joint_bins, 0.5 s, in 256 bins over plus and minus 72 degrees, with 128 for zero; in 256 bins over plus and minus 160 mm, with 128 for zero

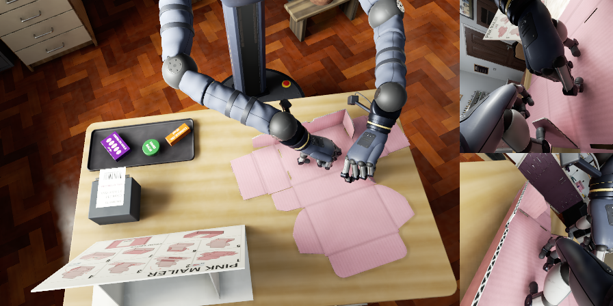R joints 68 18 -80 64 85 -47 -41, 640 -3 0, 18 -3 -98, 24 97 2, 29, tips 15 16 107, 16 78 107, 6 44 74, -10 40 66, -21 39 59. L joints 56 18 -48 62 61 -46 -52, 733 74 47, 49 4 -87, -35 92 -16, 29, tips 18 -17 107, 16 -77 108, 6 -43 74, -10 -40 66, -21 -39 59. Torso joints 707. Camera 1003 -279 943, -45 4 -89, 28 95 -10

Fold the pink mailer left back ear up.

128 128 128 128 128 128 128 76 128 128 128 128 128 128 128 128 128 128 128 128 128 128 128 127 120 125 119 123 134 129 79 127 128 128 128 128 128 128 128 128 128 128 128 128 128 128 128
